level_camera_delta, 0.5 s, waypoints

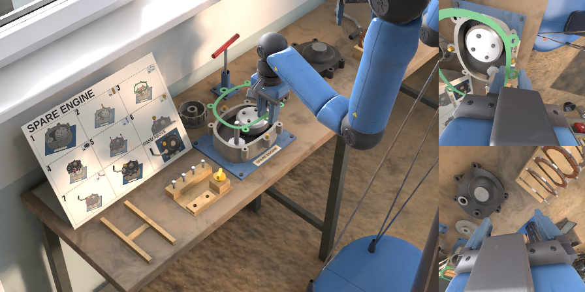R 415 1215 1813, 0 100 0, 100 0 6, 94. L 127 1251 1412, 0 100 -1, 71 0 -70, 30. Base. Camera 1402, 0 70 72, 100 0 0

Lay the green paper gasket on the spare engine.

R500500500 L500548501501501500499 B500500500
